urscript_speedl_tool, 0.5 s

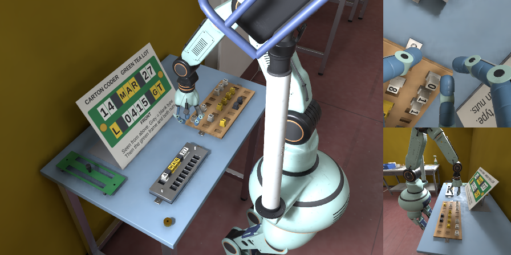R -19 968 1014, 0 100 -1, -86 1 51, 31, tips 0 -40 146, 14 8 147, -13 8 147. Base. Camera 1049, 0 71 71, 100 0 0

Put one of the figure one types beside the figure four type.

speedl(in_tool([-0.186, 0.034, 0.033, 0.00, 0.00, 0.00]), a=5)
rq_move(199)
set_thumb([0.000, 0.000, 0.000])
set_index([0.000, 0.000, 0.000])
set_middle([0.000, 0.000, 0.000])
set_base([0.000, 0.000, 0.000])
